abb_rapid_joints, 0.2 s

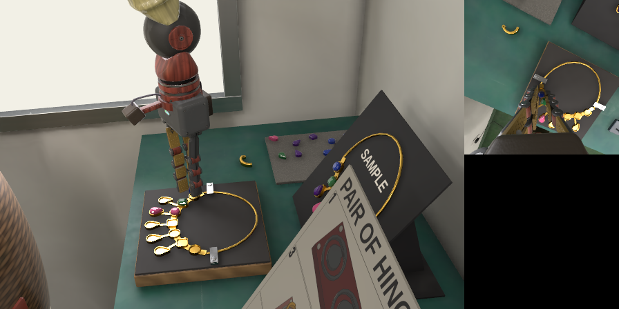R joints -41 17 33 109 1 21 -8, 369 301 63, -1 0 -100, 75 -66 0, 14. Torso joints 258. Camera 660 -314 567, -27 79 -55, 96 29 -6
MoveAbsJ [-41.4,17.0,33.1,109.1,0.7,20.8,-8.2], vmax, fine, tool0;
g_MoveTo 14.1;
Set_torso [257.6];

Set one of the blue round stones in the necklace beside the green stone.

MoveAbsJ [-41.5,17.6,33.4,108.8,0.7,20.1,-8.2], vmax, fine, tool0;
g_MoveTo 11.0;
